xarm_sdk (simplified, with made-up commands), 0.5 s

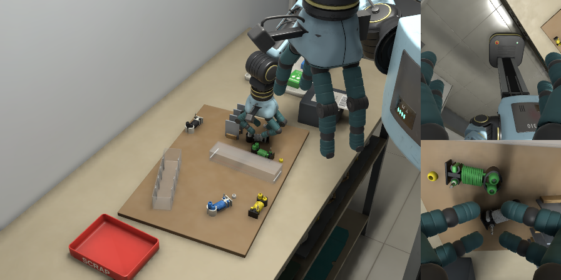R 226 -470 62, -5 -5 -100, 71 -70 0, 18, tips 18 -17 109, 19 17 109, -19 16 109, -19 -16 109. L 462 197 634, 0 0 -100, 0 -100 0, 112, tips 19 66 131, 19 -66 131, -19 -66 131, -19 66 131. Base. Camera 766 705 1040, -25 -75 -61, -95 32 0
right.set_servo_cartesian([226.4, -470.1, 62.4, 179.9, 3.8, 45.3])
right.set_gripper_position(136)
right.move_thumb(18.3, -17.1, 108.9)
right.move_index(18.6, 16.9, 109.0)
right.move_middle(-18.6, 16.1, 108.6)
right.move_ring(-18.6, -16.0, 108.7)
left.set_servo_cartesian([461.7, 197.3, 634.5, -180.0, 0.0, 0.0])
left.set_gripper_position(850)
left.move_thumb(18.6, 66.1, 131.1)
left.move_index(18.6, -66.1, 131.0)
left.move_middle(-18.6, -66.1, 131.0)
left.move_ring(-18.6, 66.1, 131.0)
base.move(0.0, 0.0, 0.0)

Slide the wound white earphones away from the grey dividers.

right.set_servo_cartesian([226.8, -471.3, 64.7, 179.8, 3.8, 46.5])
right.set_gripper_position(143)
right.move_thumb(18.3, -19.1, 108.9)
right.move_index(18.6, 18.9, 109.2)
right.move_middle(-18.6, 18.9, 108.6)
right.move_ring(-18.6, -18.7, 108.7)
left.set_servo_cartesian([462.6, 196.3, 634.1, -180.0, 0.0, 0.0])
base.move(0.2, -0.1, 0.0)
